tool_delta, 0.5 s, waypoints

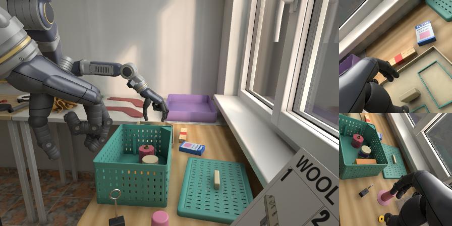R -142 150 294, 0 100 0, 75 0 66, 38, tips 15 20 124, 24 73 126, 7 73 125, -10 40 66, -22 39 60. L -59 320 918, 0 100 -1, -100 0 3, 59, tips 15 -10 125, 24 -83 126, 6 -84 126, -10 -40 66, -21 -39 60. Base. Camera 403, 1 30 95, 100 -2 0

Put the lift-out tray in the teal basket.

R500500500500500500501t500500500m500500500r500500500l500500500 L501500544500500500483t500492500i500509500m500511500l500500500 B500500500
